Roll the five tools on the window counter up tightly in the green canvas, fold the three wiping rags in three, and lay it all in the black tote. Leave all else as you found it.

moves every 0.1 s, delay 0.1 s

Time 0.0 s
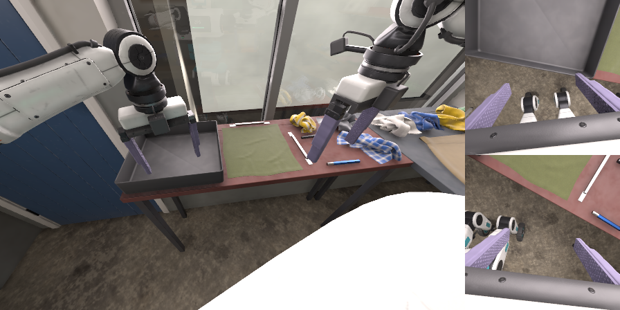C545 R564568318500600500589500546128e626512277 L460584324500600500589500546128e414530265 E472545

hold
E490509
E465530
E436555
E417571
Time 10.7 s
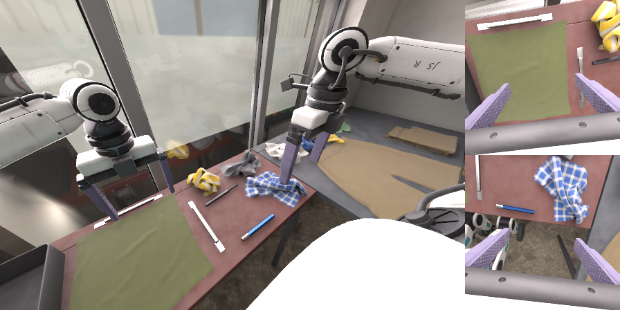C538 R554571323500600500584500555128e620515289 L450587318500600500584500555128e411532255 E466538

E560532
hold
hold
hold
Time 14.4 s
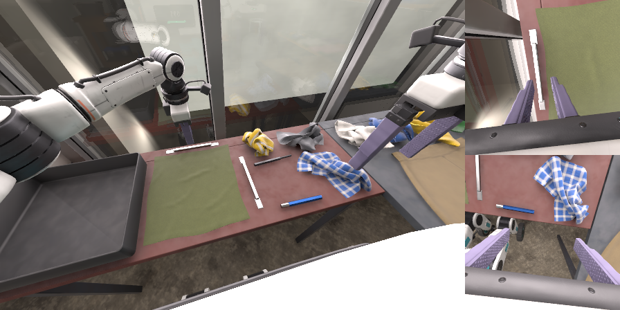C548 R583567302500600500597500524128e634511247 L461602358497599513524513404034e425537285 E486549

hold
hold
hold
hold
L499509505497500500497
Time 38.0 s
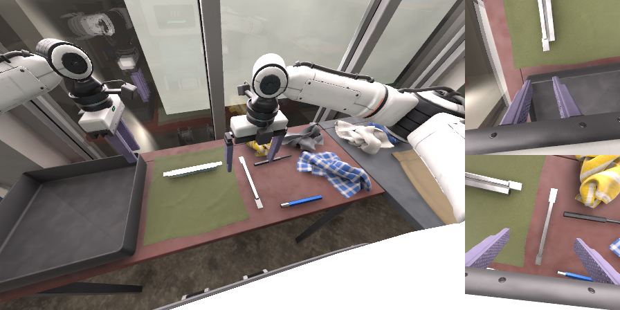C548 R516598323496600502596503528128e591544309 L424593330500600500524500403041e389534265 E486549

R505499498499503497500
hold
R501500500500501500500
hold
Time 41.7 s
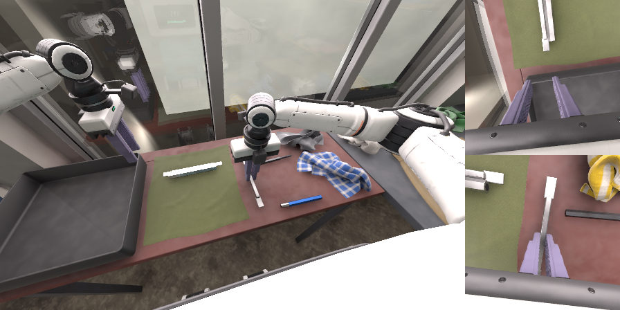C548 R517615323500600500597500523011e591551308 L424593330500600500524500403041e389534265 E486549

R497486500500493500500e497490503
R495488499500487500500
R492490498500484500500
R490491498500484500500
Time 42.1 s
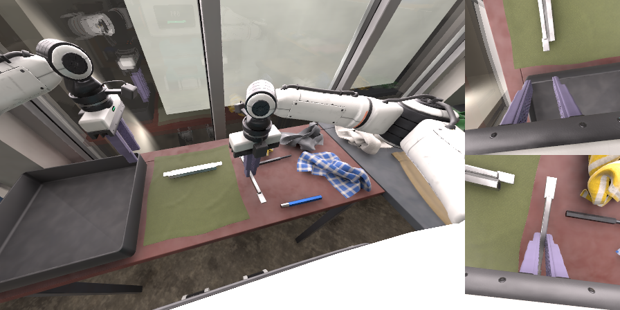C548 R516609323500600500594500534011e590547309 L424593330500600500524500403041e389534265 E486549

R488491498500485500500
R487492497500484500500
R486493497500484500500
R485494497500484500500
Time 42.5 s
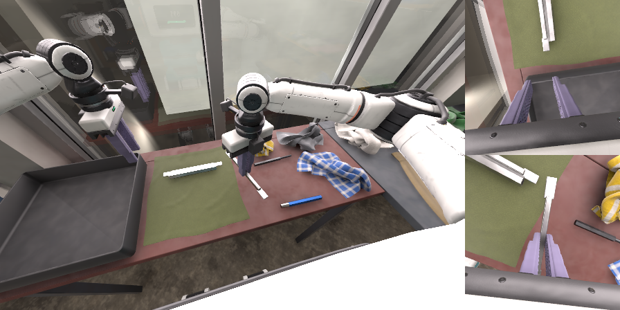C548 R511605322500600500583500556011e585546311 L424593330500600500524500403041e389534265 E486549

R484496497500484500500
R485498497500485501500
R485499497500485501500
R484500498500485500500
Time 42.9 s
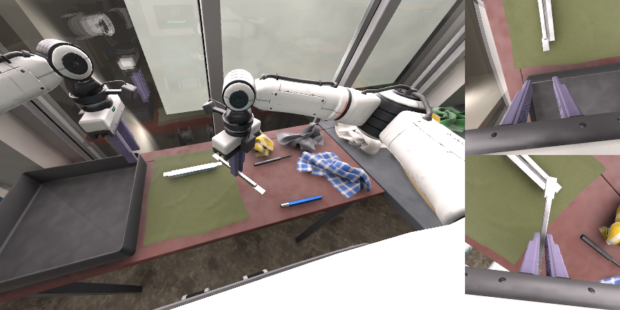C548 R504603320500600500567500574011e578545313 L424593330500600500524500403041e389534265 E486549

R482500499500485500500
R481499500501485500500
R481499500501485500500
R480500500500485501500
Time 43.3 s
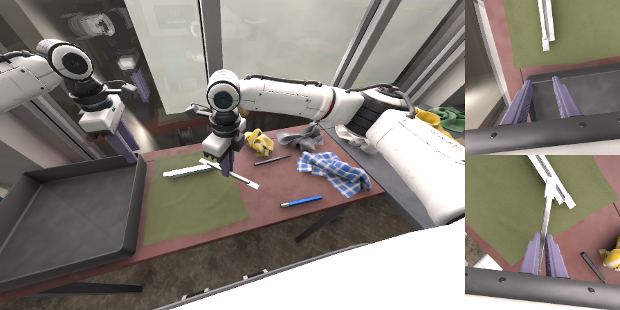C548 R497603320500600500548500588011e571545314 L424593330500600500524500403041e389534265 E486549

R479500501500485501500
R480500501500485500500e481496501
R480500502500485500500e480493501
R480500502500485500500e481497500
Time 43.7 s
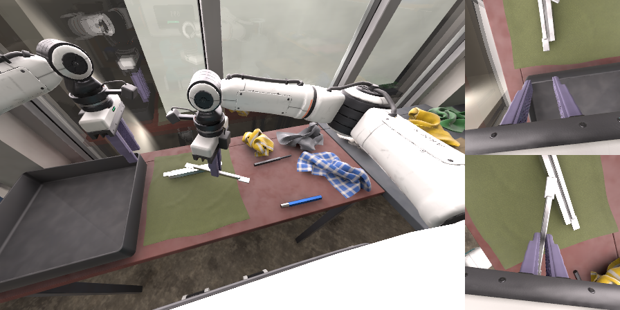C548 R488604320500600500527500596011e562544315 L424594330500600500524500403041e389534265 E486549

R480499502501485500500e481500499
R481499502501485501500e482498499
R483500503500485501500
R484500504500485500500
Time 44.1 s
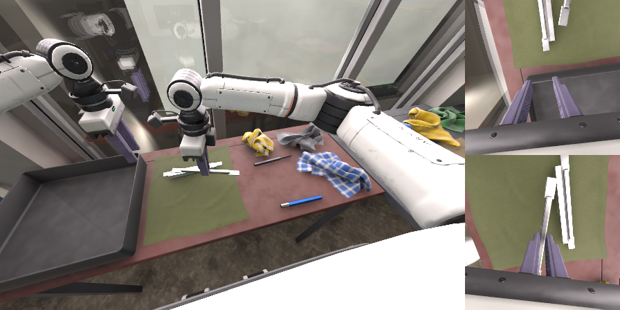C548 R479603321500600500504500600011e554543315 L424593330500600500524500403041e389534265 E486549

R484502505500489500500
R485504505500493500500
R486507506500494500500
R486509507501494501500
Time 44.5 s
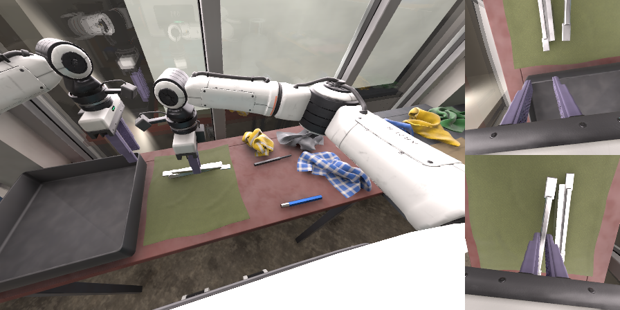C548 R472604323500600500486501599011e546542314 L424593330500600500524500403041e389534265 E486549

R489510506501494501500
R493509505500494500500
R496508503
R498508501
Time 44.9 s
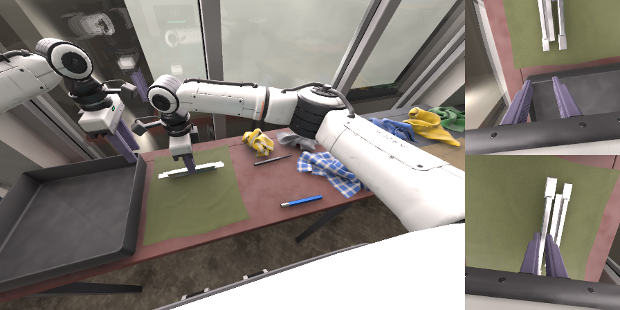C548 R467608326500600500477500597011e541544313 L424593330500600500524500403041e389534265 E486549

R500508501
R500508501
R500508501
R500507500
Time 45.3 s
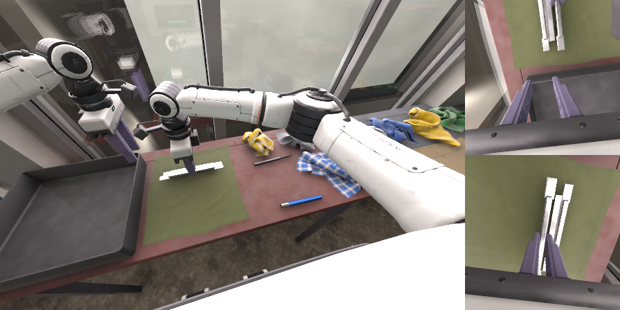C548 R467612327500600500476500597011e540546312 L424593330500600500524500403041e389534265 E486549

R500504500
hold
hold
R500500500500500500510
R500500500500500500509
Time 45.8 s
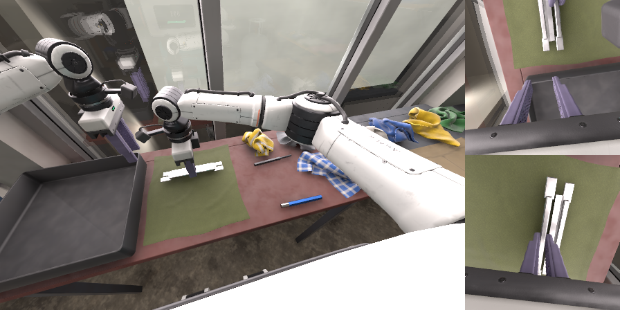C548 R467614327500600500476500597011e540547312 L424593330500600500524500403041e389534265 E486549

hold
hold
R500499500500500500504
R502494500
